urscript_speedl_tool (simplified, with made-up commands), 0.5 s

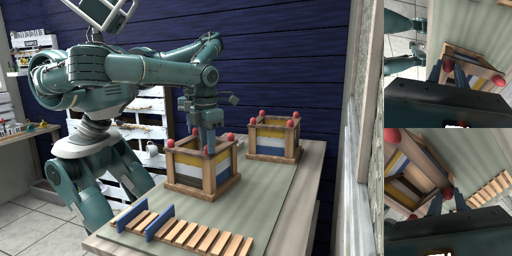R 30 277 775, 0 100 0, 46 0 -89, 28. L -3 279 974, 0 100 1, 86 0 -50, 30. Base. Camera 451, -2 27 96, 100 6 0

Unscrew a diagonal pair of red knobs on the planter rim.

right: speedl(in_tool([-0.002, 0.000, 0.001, 0.00, 0.00, 0.51]), a=5)
right: rq_move(177)
left: speedl(in_tool([-0.001, 0.001, 0.000, 0.00, 0.00, 0.49]), a=5)
left: rq_move(177)
set_base([0.000, 0.000, 0.000])
